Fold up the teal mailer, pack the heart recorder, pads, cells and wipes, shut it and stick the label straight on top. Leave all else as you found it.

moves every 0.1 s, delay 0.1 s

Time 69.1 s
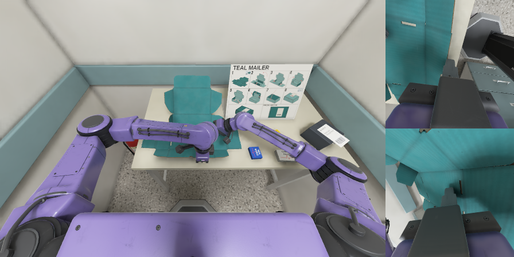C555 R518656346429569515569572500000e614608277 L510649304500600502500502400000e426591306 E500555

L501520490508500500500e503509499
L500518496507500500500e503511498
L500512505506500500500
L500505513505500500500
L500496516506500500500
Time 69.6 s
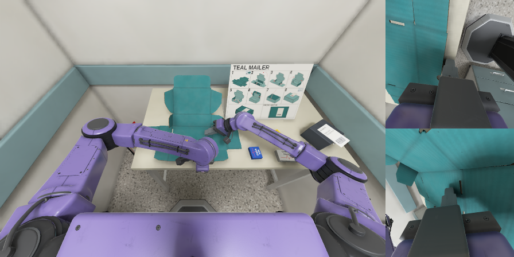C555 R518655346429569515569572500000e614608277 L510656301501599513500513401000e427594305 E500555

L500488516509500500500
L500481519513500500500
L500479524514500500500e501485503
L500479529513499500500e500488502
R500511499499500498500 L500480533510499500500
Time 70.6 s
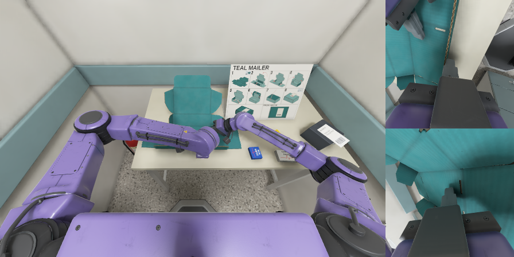C555 R518656346429569516570572500000e614608277 L510645318501594534499534406000e426587307 E500555

L491515537e492514496
L490519534
L490520531
L492516523
hold
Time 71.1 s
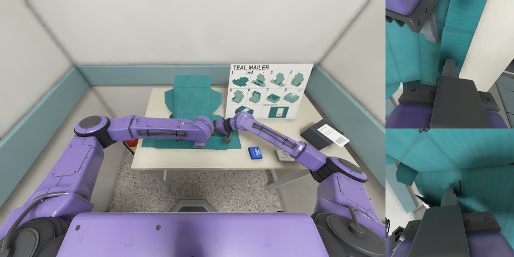C555 R518656347429569516569572500000e613608277 L508649331502594533499533406000e424592306 E500555

hold
hold
hold
hold
L492498497500498499500
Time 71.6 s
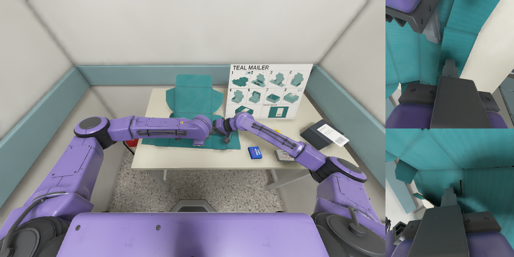C555 R518656347429568517569572500000e613608278 L507650333502594533498534406000e423592306 E500555

L486490485499498498500e481496496
L472486472498498496500e463495490
L461487464497499494500e450495483
L450493465497499493500e438498473
L443501470497500493500e431502462
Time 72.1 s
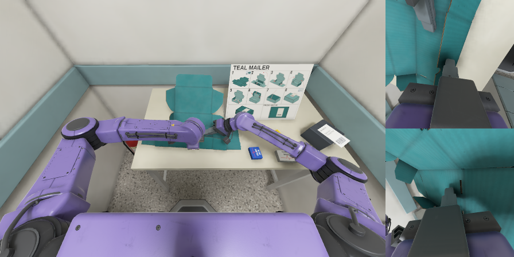C555 R518656346429568516569572500000e614608276 L500646325506594532501532405000e413591302 E500555

R501511497 L439508475497500493500e429504451
L437511479497500493500e430502441
L436511486497500493500e434497433
L436510493497500493500e441491428
L439507502497501493500
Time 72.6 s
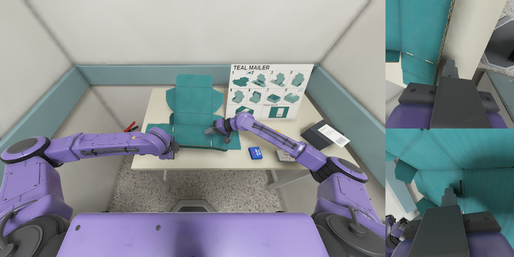C555 R519656346429569516569572500000e614608276 L476648315516594529505529404000e385591282 E500555

L445504510497501494500
R501511497 L463499522
L483495533499500498500
L505493538
L520494538
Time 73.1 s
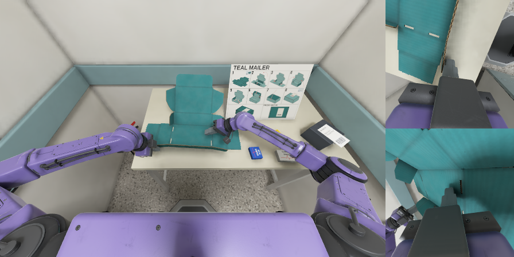C555 R519655347429569516569572500000e614608277 L457649320524594526506525403000e373586263 E500555

L531496533e524511540
L538499526
L541504516
L542507505
L538509492
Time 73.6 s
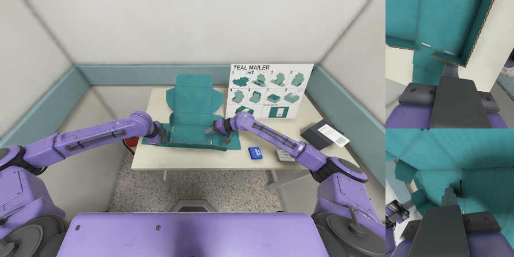C555 R519655346429569516569572500000e614608276 L467648332524594525506525403000e381589278 E500555

L532509483
L521507484
hold
hold
hold
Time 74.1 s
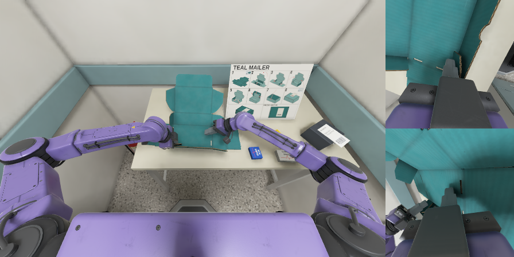C555 R518655346429568516569572500000e614608277 L479651328524594526506525403000e387592285 E500555

hold
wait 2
L501500501
L501500500
hold
L501500500
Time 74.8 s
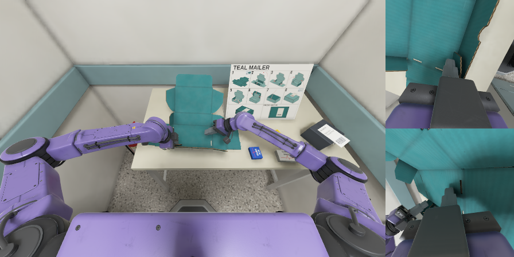C555 R519655346429568516569572500000e614608276 L479651327524594526506525403000e388592285 E500555

hold
hold
L492497510e497501496
L481493519499500501500
L468485523497501502500
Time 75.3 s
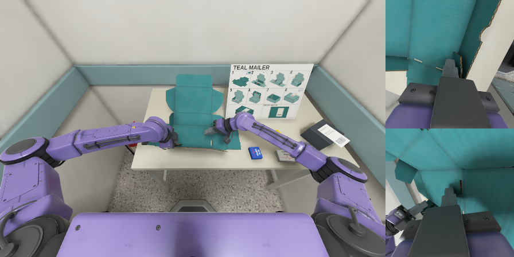C555 R518655346429568516569572500000e614608276 L478650328524594526506525403000e387592285 E500555

L461477520495501505510
L467464515489502510507
L479456512484502515532e515473521
L495460516481503517500e534473537
L506471520482502517540
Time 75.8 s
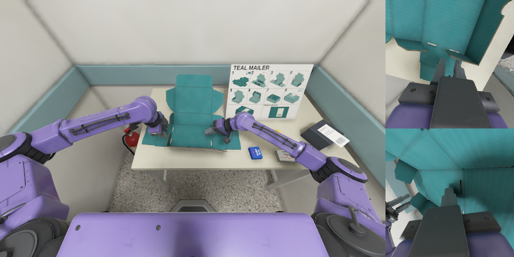C555 R519656347429569516569572500000e614608277 L466638336513598513502513401032e386584284 E500555

L509485517488502513540
L506493510494501507519
hold
hold
hold
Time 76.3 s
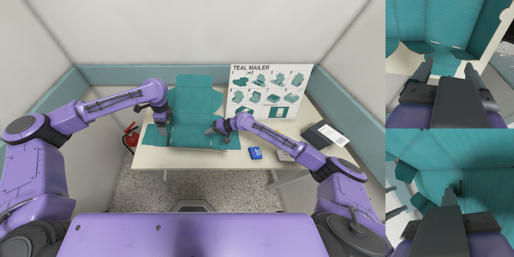C555 R518656346429568516569572500000e614608277 L468632340500600500499500400080e397578295 E500555

hold
L504505508501501500500
L506508514502502500507
L508512519503504500500
L508512519503504500512
L506512514502503500500
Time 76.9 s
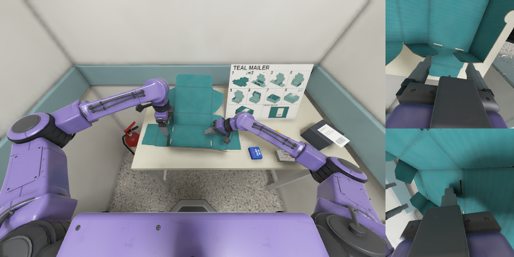C555 R519656346429568516569572500000e614608276 L469634343500600501497501400087e399579296 E500555

L503510508
L501510503
L500512500500501500489
L500513498e499508499
L499514496499500500477e498511498
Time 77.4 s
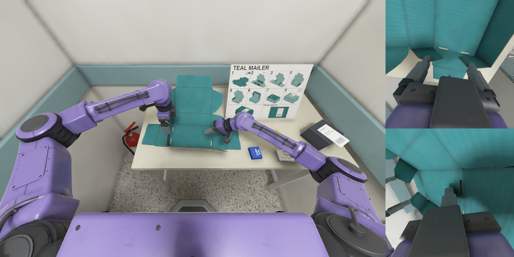C555 R519656347429568516569572500000e614608277 L470637347500600506494506400086e401580298 E500555

L499516496497500501500e498510498
R501509498 L499518496496500501482
R504498500498503497500 L499522496494500501500
R509486503498505496500e506491499 L498521498493500500488
R528481504498505491500e513483495 L498523498
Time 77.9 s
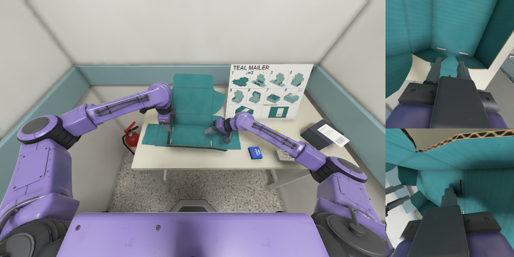C555 R519655347429569516570572500000e614608277 L470638346500600506494505400040e400582298 E500555

R546480504498503488500e518478490 L498519500
R560486502498501484500e521474487 L498519500
R564489503498499484500e519475487
R556490513497499487500e511481494
R543490524497498492500
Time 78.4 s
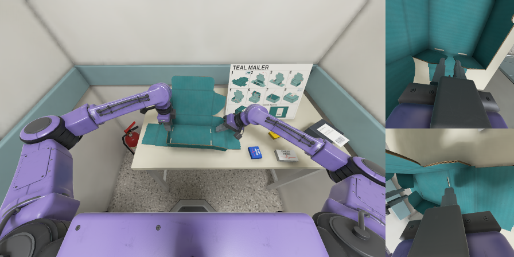C555 R536648347442580518580559495000e620599274 L470640346500600502494502400024e400583298 E500555

R525490536497498498500
R511490543497498503500
R501490545497498506500
R497492542497498507500e476506527
R497495531
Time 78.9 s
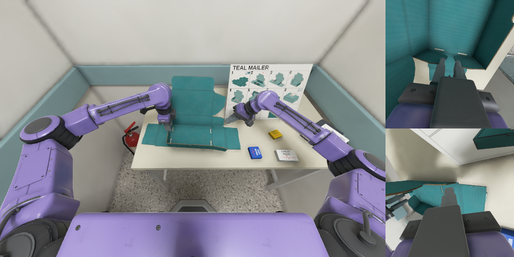C555 R547643360444582513582557495000e617597280 L470640346500600502494502400024e400583298 E500555

hold
hold
hold
hold
hold
hold
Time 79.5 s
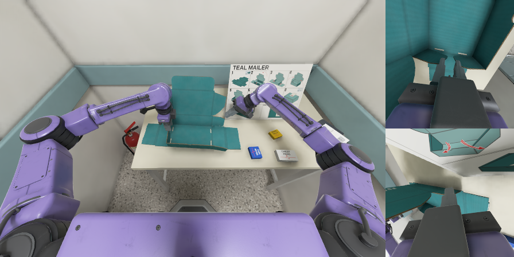C555 R547641367441580511580560496000e612598285 L470640346500600502494502400024e400583298 E500555

R500503504
R500504505
R500505506
hold
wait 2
R491514506
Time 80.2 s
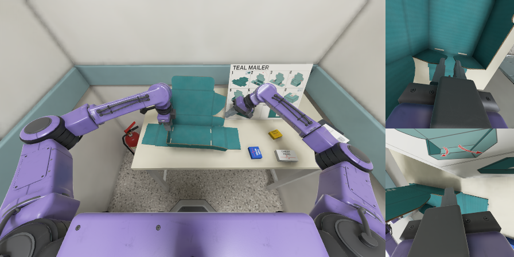C555 R547642367441580511580560496000e612598285 L470640346500600502494502400024e400583298 E500555

R484524506
R481526496499500500500
R484518483499501501500e507508489
R483506471500501503500e516505480
R481500466502502505500e520504475
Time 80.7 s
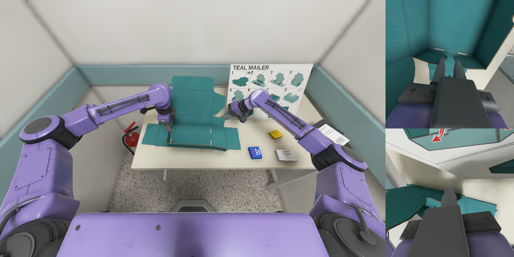C555 R541648364440579511580560495000e611601285 L470640345500600502494502400024e400583298 E500555

R473498468504503506500e517503478
R466500472504504507500e512505482
R461504477505504505500
R459508482506505502500
R459512492507506499500
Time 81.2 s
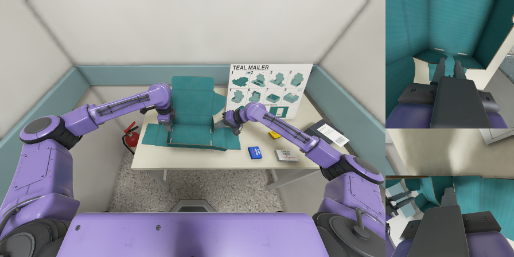C555 R529648352435574519575566495000e617602277 L470640346500600502494502400024e400583298 E500555

R460513504507507497500e485512512
R463511517507506497500
R468508525505505498500
R479505523504503499500
R491503513
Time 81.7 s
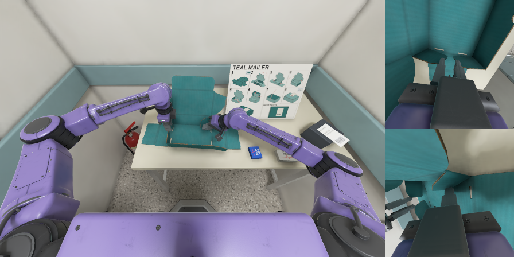C555 R515651354440573531576565495000e611606281 L470640346500600502494502400024e400583298 E500555

R507501497499499500500
R521498484496497501500
R538494479493495501500e527487476
R550490480491493501500e530483472
R557490477492495496500e531478469
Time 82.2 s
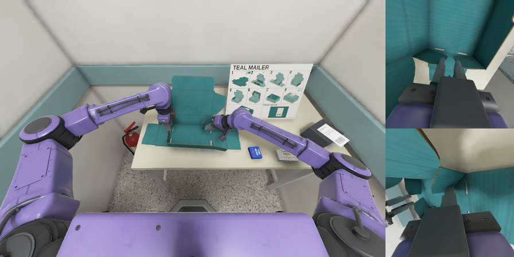C555 R521650350439574528576565495000e614605280 L470640346500600502494502400024e400583298 E500555

R557493470495497490500e532472466
R552496460498499486500e530471462
R546498453499500484500
R535499449500501487500
R524499448501501491500
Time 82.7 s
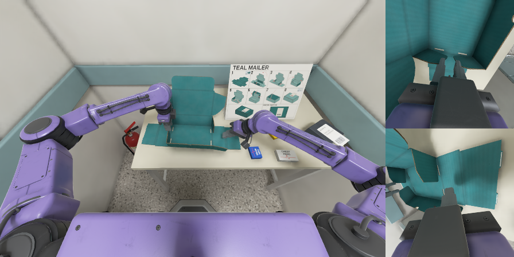C555 R542647335449583523585553495000e627594265 L470640346500600502494502400024e400583298 E500555

R511497450501501498500
R500495452500501503500
R494494456499500507500
R491494462498498509500
R493497475
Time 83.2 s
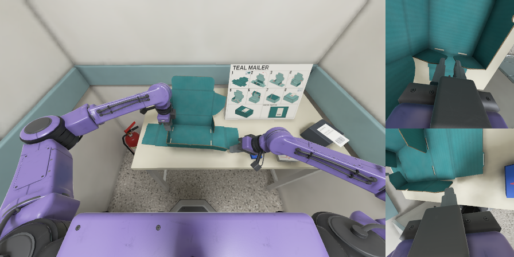C555 R546644314450583525585553494000e634582248 L470640346500600502494502400024e400583298 E500555

R496499488
hold
hold
hold
R499501503499500500500
R494504505
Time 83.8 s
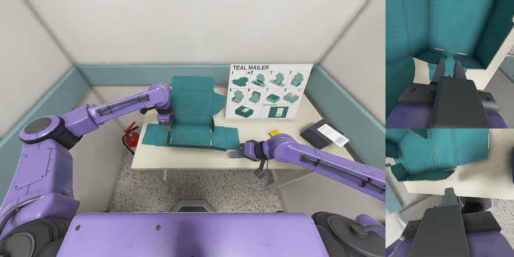C555 R544644308446581523582557495000e634579242 L470640346500600502494502400024e400583298 E500555

R485508506500501500500
R478515511
R478521517501502499500
R484519526
R492512535e492523525
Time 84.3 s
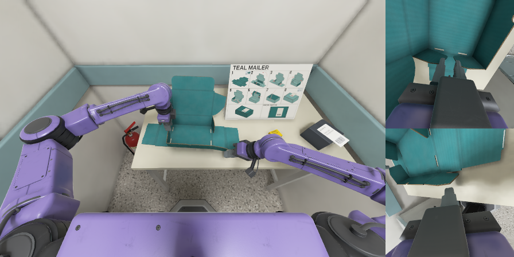C555 R538648312446581524582556495000e633584249 L470640346500600502494502400024e400583298 E500555

R495503541501501501500e491519523
R492498542500500503500e490519523
R485496541500500504500
R478497540500500505500
R472499537500500504500
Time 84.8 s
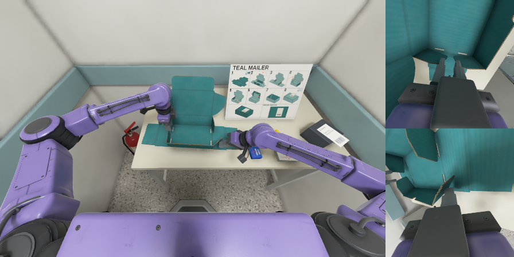C555 R534649326444579525581559495000e629593259 L470640346500600502494502400024e400583298 E500555

R467502531498499503500
R464506520497498502500
R462509507496497501500
R463510493496497501500e482516519
R466508484496497501500e486514513
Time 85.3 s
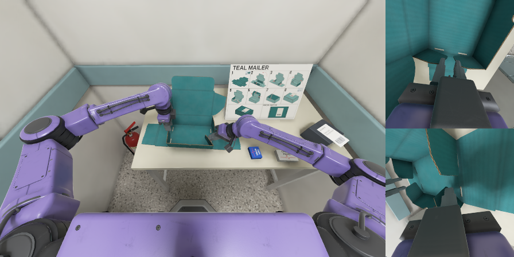C555 R521650334441578521579562495000e621600272 L470640346500600502494502400024e400583298 E500555

R474505483e491510507
R485503489498499500500
R500501501
R516500516501501500500
R533497524503503499500
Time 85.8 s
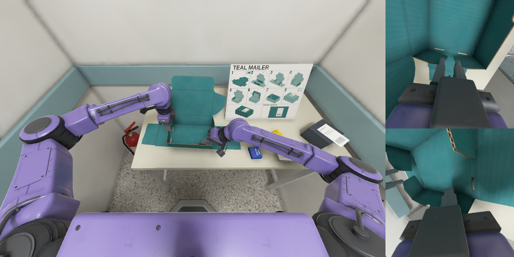C555 R514651329440578518578562495000e617603276 L470640346500600502494502400024e400583298 E500555

R548493524505504497500e520484478
R560491518505504493500e524478472
R567491510503503487500e524474471 L499520500
R570496505500501480500e517476479 L499521500498500500497
R570503505496500473500 L498522500
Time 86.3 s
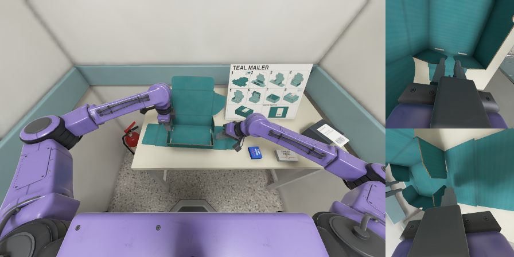C555 R535647336448582525583555495000e625597268 L470640346500600502494502400023e400583298 E500555

R567512507492499469500 L498520501
R563518509490498467500
R555520510489498468500
R547518510490498472500e489503520
R534514509492498478500e491504516 L499519501497500500497
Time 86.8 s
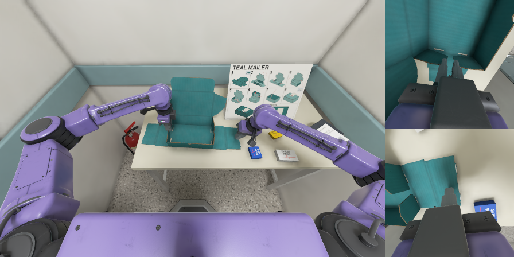C555 R561652337485598515599516493000e626591268 L470641346500600502494502400015e400583298 E500555

R520509507e494503510
Re497502505 L499516501498500500507
R502502503
hold
hold
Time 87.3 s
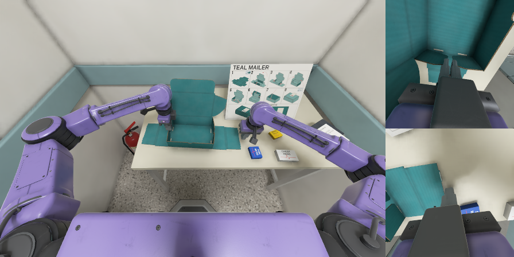C555 R568654339500600510600501494000e624592272 L470642345500600501494501400008e401584298 E500555

hold
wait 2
R498509503
R496515503500500499500
R494515503
R493510503
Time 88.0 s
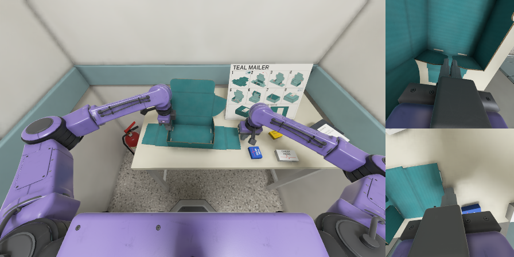C555 R568656339501600510600500494000e623593272 L470642345500600501494501400008e401584298 E500555

R492504503
R491503503500500501500
R491500503
R494496503
R493490503500500504500
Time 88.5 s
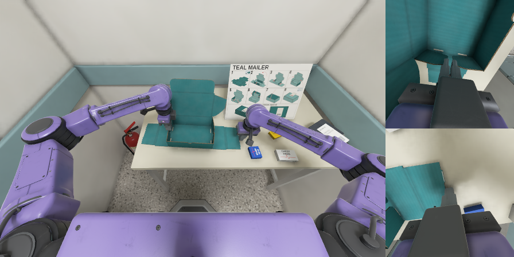C555 R566657339502599510600499494000e622593274 L469642345500600501495501400007e400584298 E500555

R493486503500500508500
R492485503500500514500
R492487504501500520500
R492489504502501523500
R492492504503501525500
